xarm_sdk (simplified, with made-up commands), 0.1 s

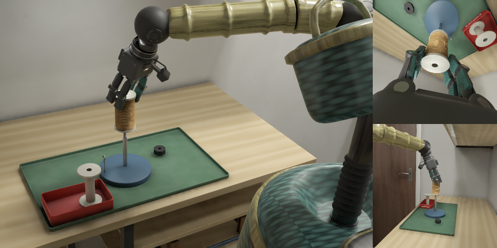R 684 231 246, 32 23 -92, -59 80 0, 53. Camera -429 436 805, 82 -28 -49, -29 -95 6
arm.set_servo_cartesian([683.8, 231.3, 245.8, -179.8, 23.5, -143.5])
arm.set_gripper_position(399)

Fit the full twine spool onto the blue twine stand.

arm.set_servo_cartesian([683.1, 230.8, 241.6, -179.8, 23.5, -143.5])
arm.set_gripper_position(325)
